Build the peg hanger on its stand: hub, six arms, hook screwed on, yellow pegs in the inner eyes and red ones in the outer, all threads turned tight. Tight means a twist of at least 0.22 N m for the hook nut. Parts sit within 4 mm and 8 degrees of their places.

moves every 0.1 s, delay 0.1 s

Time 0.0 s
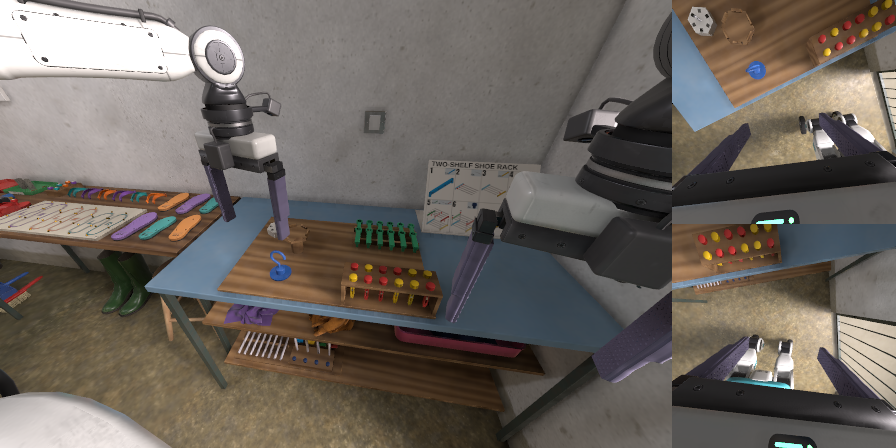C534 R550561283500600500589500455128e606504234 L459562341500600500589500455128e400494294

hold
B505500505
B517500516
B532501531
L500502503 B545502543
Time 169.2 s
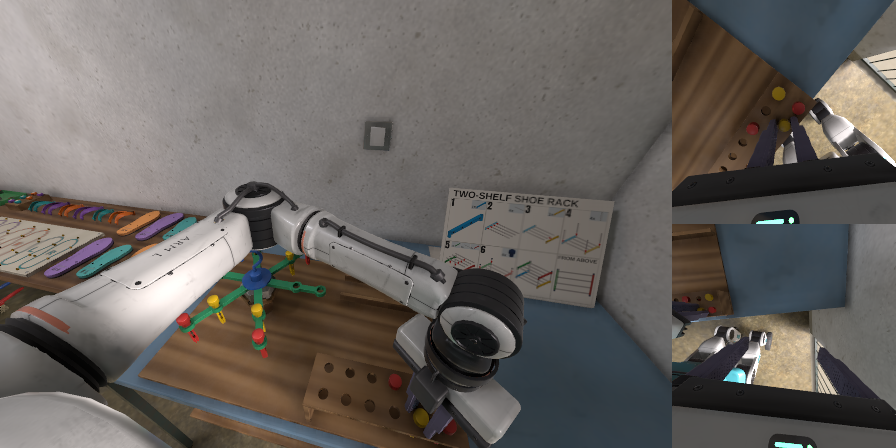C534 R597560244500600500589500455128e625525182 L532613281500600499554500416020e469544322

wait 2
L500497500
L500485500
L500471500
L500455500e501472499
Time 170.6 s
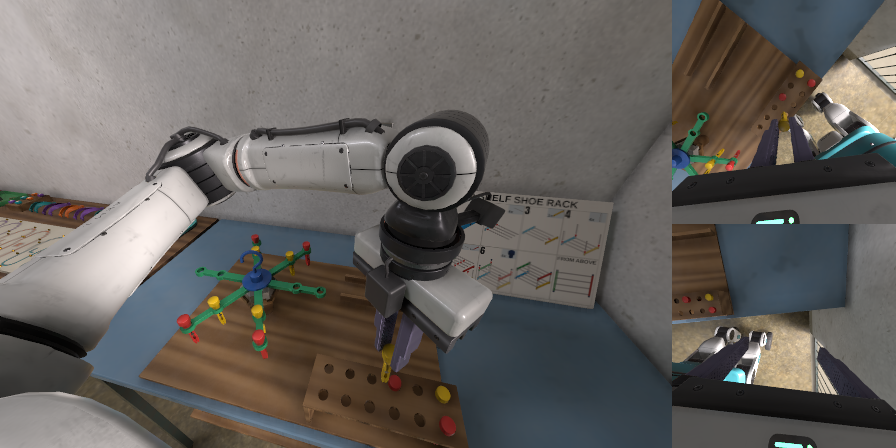C534 R597561244500600500589500455128e625525182 L511579292501600499554499416020e441526325

L440497531e431510492
L439499532e432513485
L439501532e434513478
L440501531e438512472
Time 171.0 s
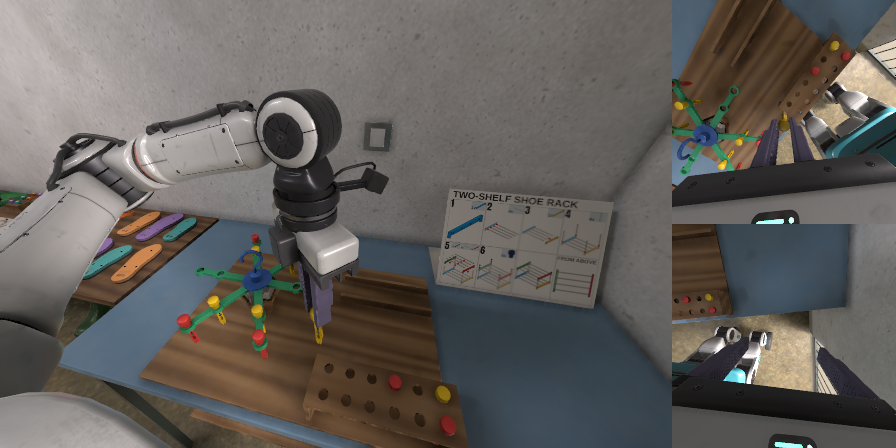C534 R597561244500600500589500455128e625525182 L482578308501600499554499416020e410531319

L440501531501500501500
L440501532
L440501533
L441501536
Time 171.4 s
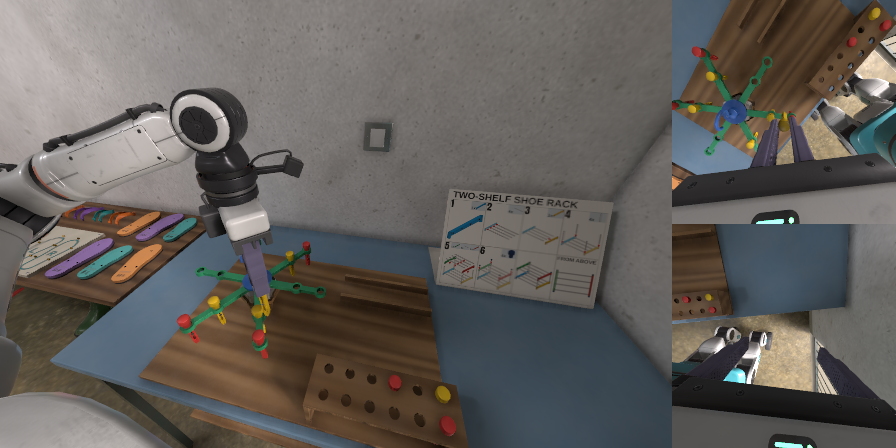C534 R597561244500600500589500455128e625525182 L456578322501600499554499416020e387536304

L443500539
L448501544
L453502549
L461506548501500502500
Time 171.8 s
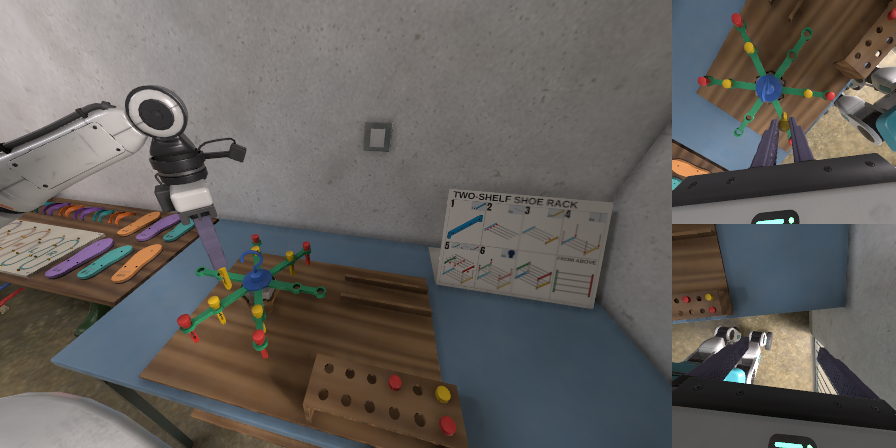C534 R597561244500600500589500455128e625525182 L436578338501600499554498416020e380538296

L471510543
L483515528
L492517513
L497514504
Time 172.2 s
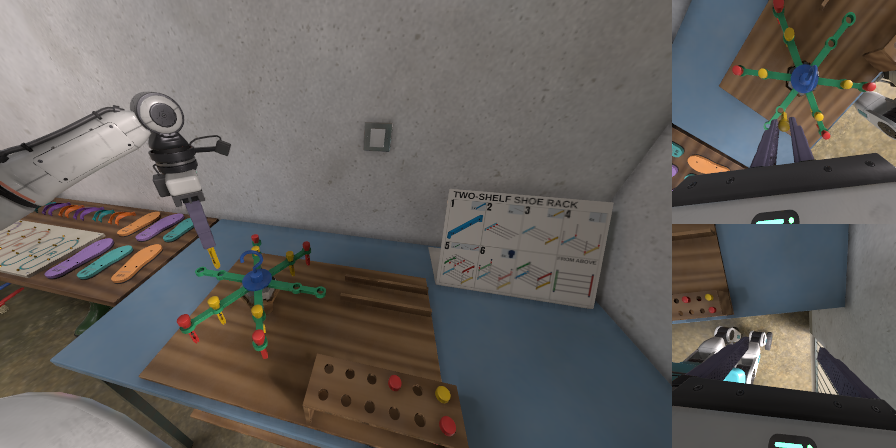C534 R597561244500600500589500455128e625525182 L425582352500600499554499416020e381539297

L499508502
L500504501
hold
hold
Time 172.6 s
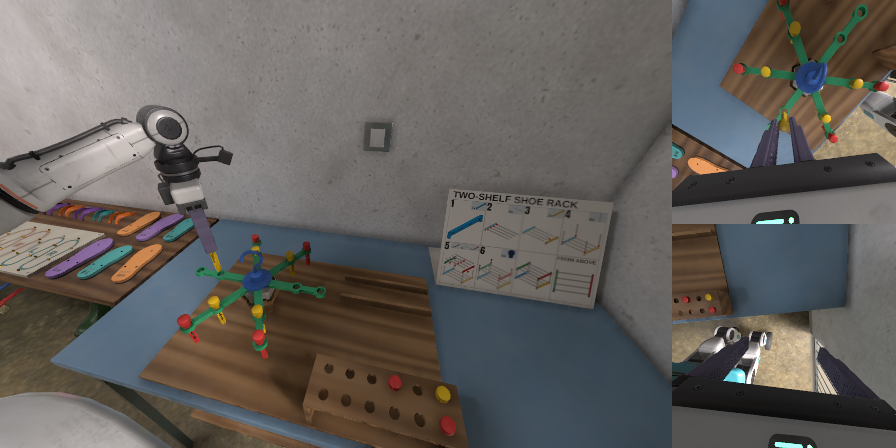C534 R597561244500600500589500455128e625525182 L425585353500600500554500416020e381540296

hold
L501503500
L502508500
L501518500
L500526500
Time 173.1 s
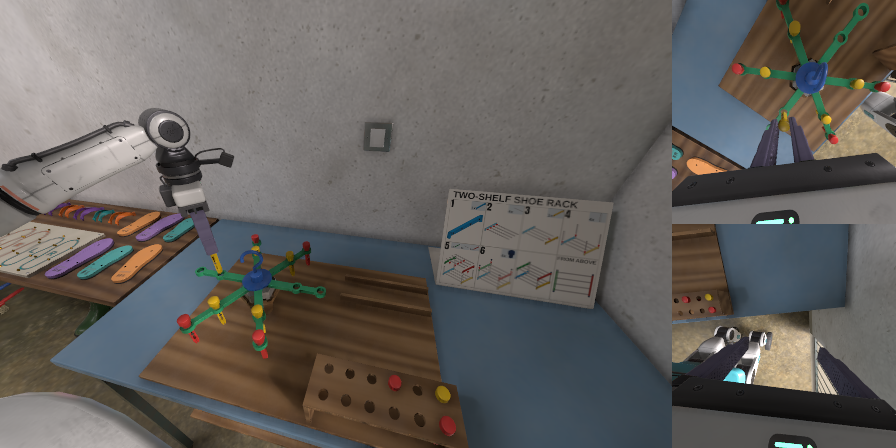C534 R597561244500600500589500455128e625525182 L425588353500600500554500416020e380540296

L500530500
L500529500
L499523500
L500514500
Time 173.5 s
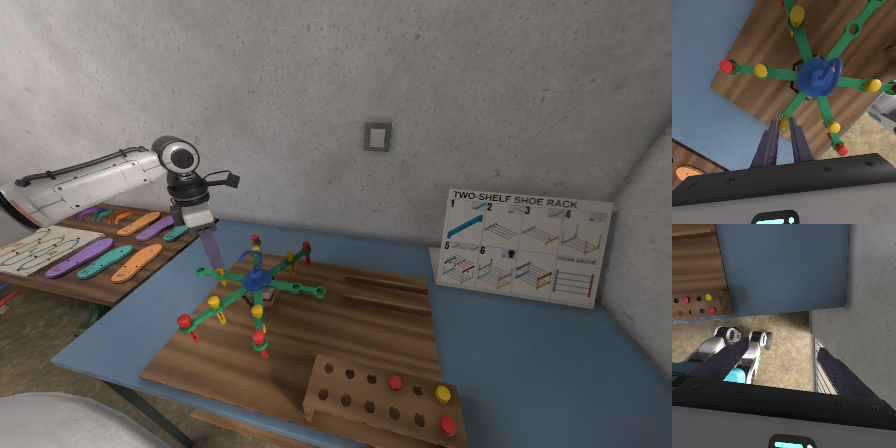C534 R597561244500600500589500455128e625525182 L425602353499600500554500416020e379541294

L500506500
L500502500
hold
hold
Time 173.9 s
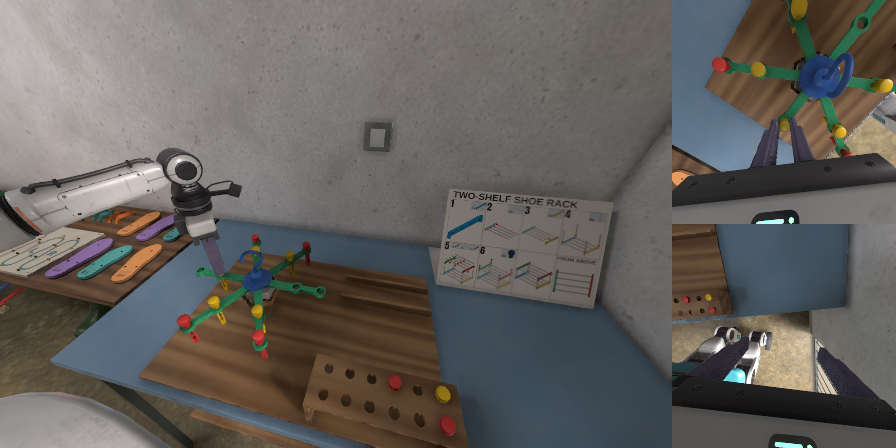C534 R597561244500600500589500455128e625525182 L425603353500600500554500416020e379542294

L500500500500500500516
hold
hold
hold
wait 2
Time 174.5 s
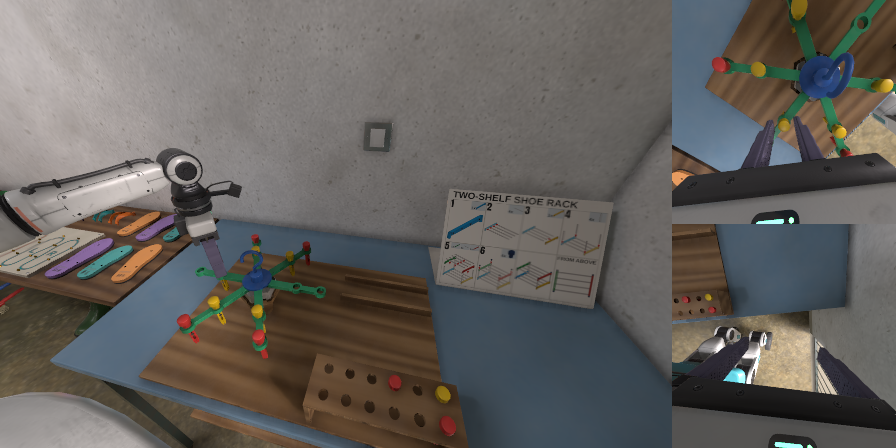C534 R597561244500600500589500455128e625525182 L425603353500600500554500416036e379542294

L500498500
L500490500
L501482498
L508483489
L516488476
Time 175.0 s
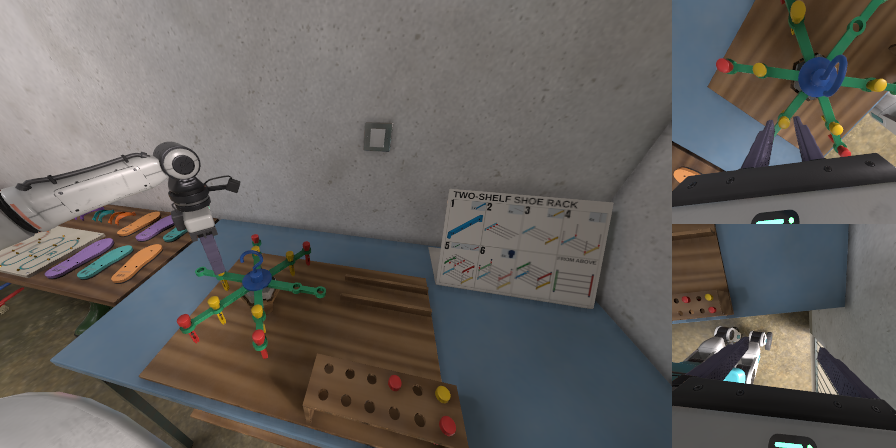C534 R597561244500600500589500455128e625525182 L426598352500600500554500416036e379541294

L526494462
L537498453
L547500453
Re500501500 L555500458e516498523
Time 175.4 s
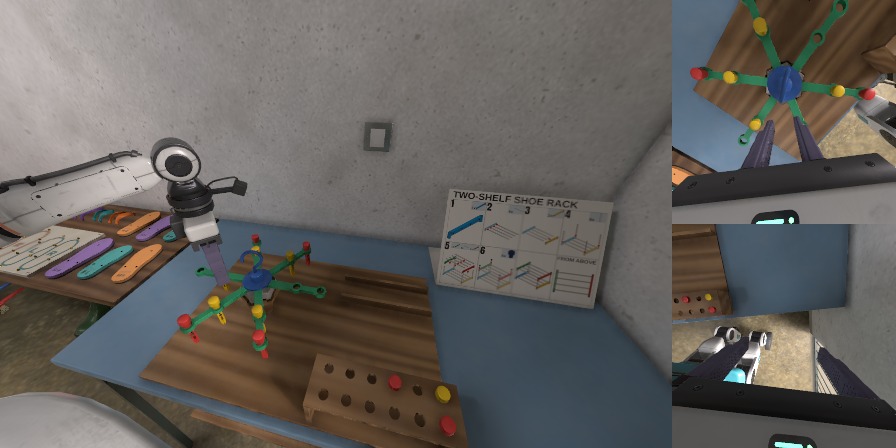C534 R597561244500600500589500455128e625525182 L442596332499600501554501416036e379541294

L560501464e527496534
L563500468
L564500470
L565500472
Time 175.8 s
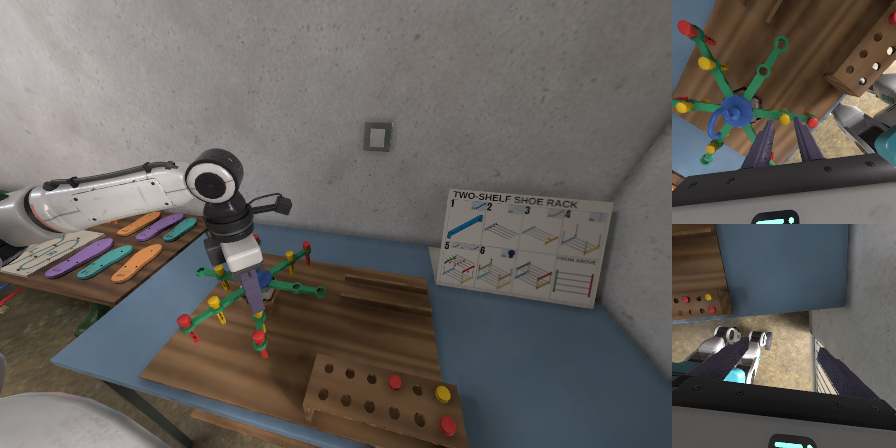C534 R597561244500600500589500455128e625525182 L468596318499600501554501416036e395540311

L566501473
L565502473e568495531
Re500500498 L565504473
L565505473
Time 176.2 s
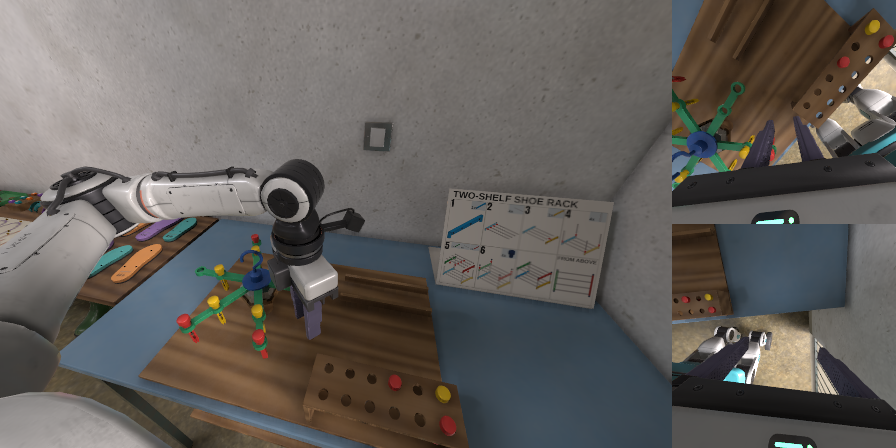C534 R597560244500600500589500455128e625525182 L496596306498600500554501416036e425537325

L564510473499500498500
L560517475
L547524481
L532529487
